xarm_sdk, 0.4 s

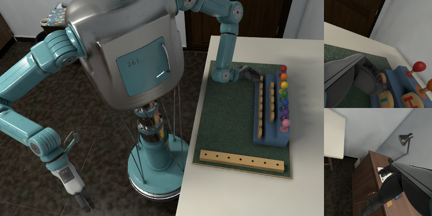R 366 -406 237, 0 0 -100, 100 0 0, 96, tips 15 -12 123, 21 106 124, 4 106 125. L 225 539 59, 72 57 -40, 68 -70 22, 19, tips 15 -23 124, 15 -70 125, 7 -45 65. Camera 861 -284 1086, -58 25 -77, 52 84 -12
right.set_servo_cartesian([366.4, -405.9, 236.9, -180.0, 0.0, 90.1])
right.set_gripper_position(850)
right.move_thumb(15.0, -12.0, 123.1)
right.move_index(21.2, 105.6, 124.3)
right.move_middle(4.0, 106.3, 125.3)
left.set_servo_cartesian([224.7, 538.8, 59.3, 150.9, -62.5, 70.7])
left.set_gripper_position(172)
left.move_thumb(15.0, -23.0, 124.1)
left.move_index(14.7, -70.1, 125.3)
left.move_middle(6.7, -44.6, 64.9)

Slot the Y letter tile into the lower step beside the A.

right.set_servo_cartesian([366.5, -405.9, 236.8, -180.0, 0.0, 90.1])
left.set_servo_cartesian([221.2, 539.2, 65.3, 150.9, -62.5, 70.7])
left.set_gripper_position(188)
left.move_thumb(14.9, -21.9, 124.1)
left.move_index(14.7, -71.1, 125.3)
left.move_middle(6.7, -44.6, 64.1)
